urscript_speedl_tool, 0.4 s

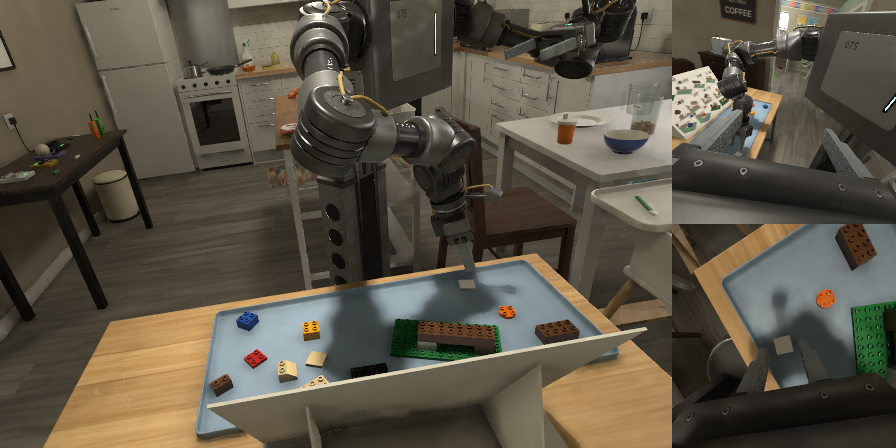R 226 490 743, 29 95 -5, -15 0 -99, 42. L 402 130 975, -94 22 -26, -25 6 97, 110. Camera 568, -5 46 89, 99 10 0

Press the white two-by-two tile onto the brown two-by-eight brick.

speedl(in_tool([-0.002, -0.010, 0.011, 0.00, 0.00, 0.00]), a=5) # right
rq_move(159) # right
speedl(in_tool([0.000, 0.000, 0.000, 0.00, 0.00, 0.00]), a=5) # left
rq_move(0) # left
